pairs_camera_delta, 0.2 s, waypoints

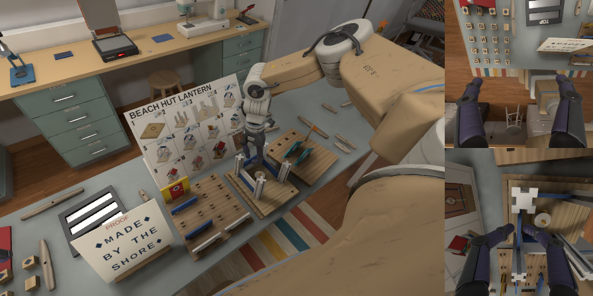R 103 36 770, 2 69 73, 56 59 -58, 14, tips 0 -16 146, 0 15 146. L -379 189 277, -1 66 75, 79 -46 41, 126, tips 0 75 146, 0 -74 147. Base. Head -38 48. Camera 677, 0 -66 -75

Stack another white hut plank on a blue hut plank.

R: position x=-2 y=-21 z=-37 rotation rx=-0.1 ry=+0.0 rz=+0.0 grip=-1 index index_x=+0 index_y=+0 index_z=+0 | L: position x=+0 y=+0 z=+0 | base forward=+0 left=+0 turn_left=+0.0
